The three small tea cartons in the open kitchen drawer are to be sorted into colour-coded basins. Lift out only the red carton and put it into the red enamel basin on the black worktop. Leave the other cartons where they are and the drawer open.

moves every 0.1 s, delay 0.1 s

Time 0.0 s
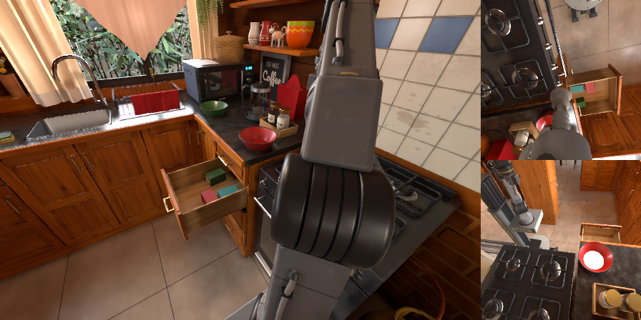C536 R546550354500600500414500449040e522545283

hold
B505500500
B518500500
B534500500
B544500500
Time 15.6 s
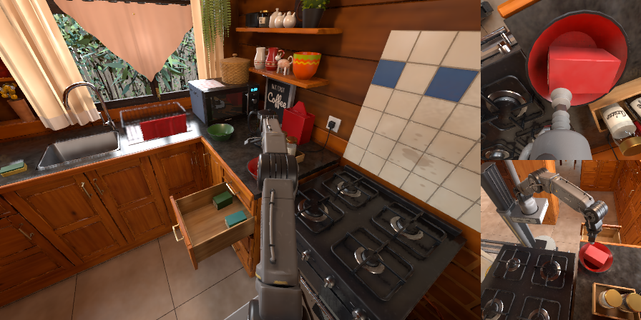C536 R530636436503599513464489593040e523582342

R490481485
R494489490
R497496496
hold
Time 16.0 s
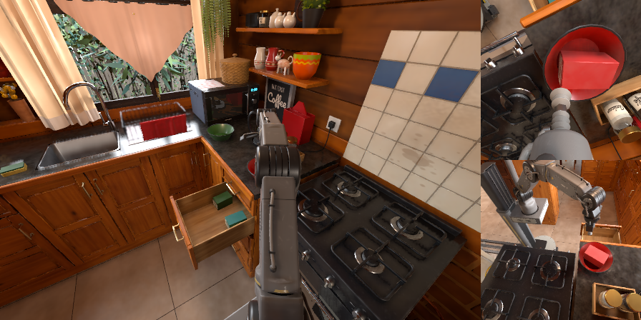C536 R526628429503599513464489593040e521572336

hold
R500500500
hold
hold
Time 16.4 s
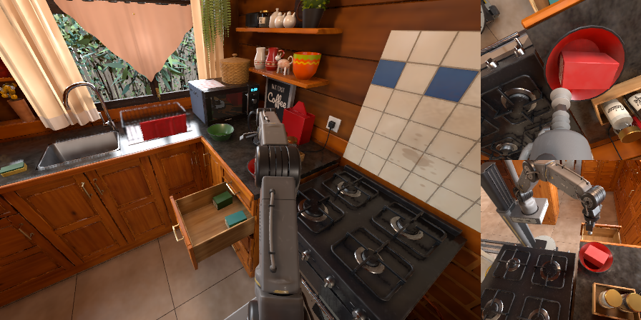C536 R526627429503599513464489593040e521572335

hold
hold
hold
hold
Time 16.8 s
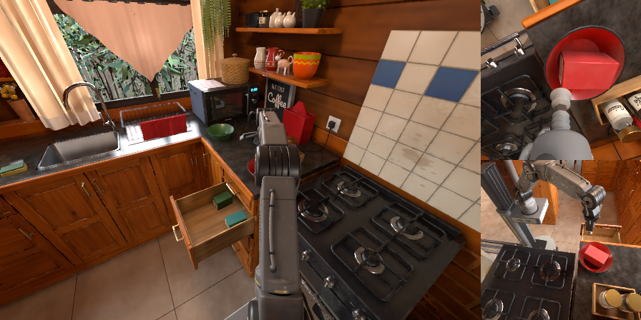C536 R526627429503599513464489593040e521572335

hold
hold
hold
hold
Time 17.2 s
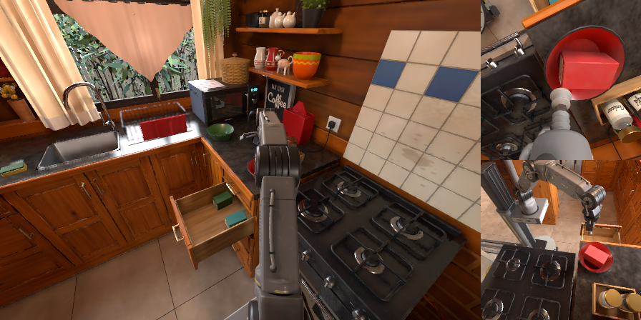C536 R526627429503599513464489593040e521572335

done
